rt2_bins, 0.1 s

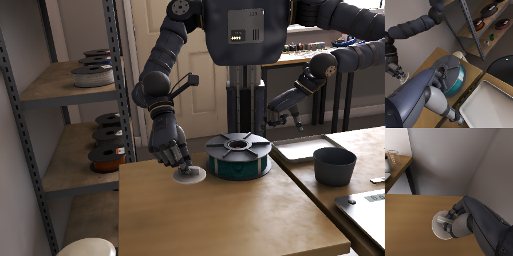R 658 -150 122, 5 41 -91, 99 -11 0, 1, tips 15 35 124, 16 59 125, 7 45 63, -10 43 56, -22 42 51. L 382 95 101, 0 -1 -100, -1 100 -1, 71, tips 15 12 123, 15 -105 124, 7 -43 74, -10 -40 66, -22 -39 60. Base. Camera 1360 -28 502, -92 -14 -37, -12 99 -6

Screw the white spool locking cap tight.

0 116 134 128 127 128 152 255 128 128 128 128 128 128 128 128 128 128 128 128 128 128 128 128 128 128 128 128 128 65 128 128 128 128 128 128 128 128 128 128 128 128 128 128 128 128 128 128
